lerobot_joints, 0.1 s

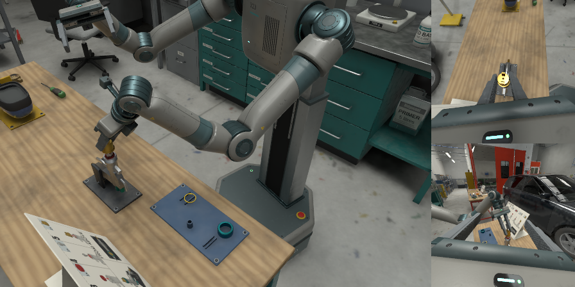R joints 50 27 -4 96 -81 85 -24, 670 -161 464, 22 96 -19, 96 -25 -15, 128. L joints 52 2 -14 85 42 -107 147, 747 33 244, 24 -52 -82, -91 -42 0, 33. Torso joints 787. Base. Camera 921 822 889, -44 -61 -66, -82 58 1
{"right_j1.pos": 50.4, "right_j2.pos": 26.8, "right_j3.pos": -4.2, "right_j4.pos": 96.1, "right_j5.pos": -80.5, "right_j6.pos": 85.4, "right_j7.pos": -24.4, "right_grip.pos": 100, "left_j1.pos": 52.1, "left_j2.pos": 1.7, "left_j3.pos": -13.5, "left_j4.pos": 84.7, "left_j5.pos": 42.3, "left_j6.pos": -106.6, "left_j7.pos": 147.4, "left_grip.pos": 26, "t1.pos": 787.3, "forward.pos": 0.0, "left.pos": 0.0, "turn_left.pos": 0.0}

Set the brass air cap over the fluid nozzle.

{"right_j1.pos": 50.4, "right_j2.pos": 26.8, "right_j3.pos": -4.2, "right_j4.pos": 96.1, "right_j5.pos": -80.5, "right_j6.pos": 85.3, "right_j7.pos": -24.4, "right_grip.pos": 100, "left_j1.pos": 50.6, "left_j2.pos": 1.9, "left_j3.pos": -13.8, "left_j4.pos": 84.4, "left_j5.pos": 41.8, "left_j6.pos": -105.1, "left_j7.pos": 146.4, "left_grip.pos": 21, "t1.pos": 787.3, "forward.pos": 0.1, "left.pos": -0.1, "turn_left.pos": 0.0}
